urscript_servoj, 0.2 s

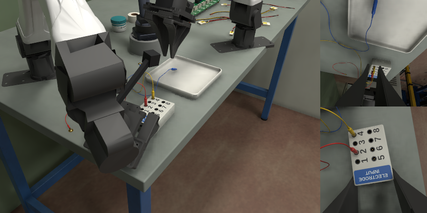R joints 13 38 90 69 61 56, 355 -116 870, -36 42 -84, 75 67 1, 60. L joints 64 2 110 42 96 14, 217 -9 942, 28 -34 -90, 75 66 -1, 17. Camera 792 -233 1245, -76 27 -60, 33 95 1
servoj([0.2232, 0.6620, 1.5756, 1.2036, 1.0646, 0.9847]) # right
rq_move(53) # right
servoj([1.1233, 0.0371, 1.9245, 0.7326, 1.6806, 0.2474]) # left
rq_move(199) # left

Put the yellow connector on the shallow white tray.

rq_move(87) # right
servoj([1.1053, -0.0186, 2.0013, 0.5833, 1.6949, 0.2167]) # left
